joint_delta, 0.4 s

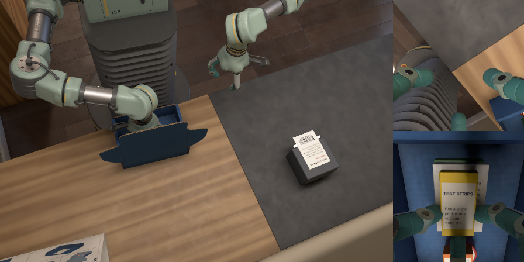R joints 102 16 -103 90 -108 97 72, 512 -39 893, 0 -1 -100, -87 49 0, 32, tips 0 -27 146, 22 13 146, -18 9 145. L joints 114 52 -94 114 -112 120 23, 424 253 1008, 0 0 -100, 100 1 0, 59, tips 0 38 146, 33 -19 146, -33 -19 146. Torso joints 276. Base. Camera 980 -70 2024, -36 16 -92, 26 96 6

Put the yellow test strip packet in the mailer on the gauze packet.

R523500507496515519485509t500495500i505502500m495503500 L508455491365519467285486t500492500i494504500m505502500 B500500500
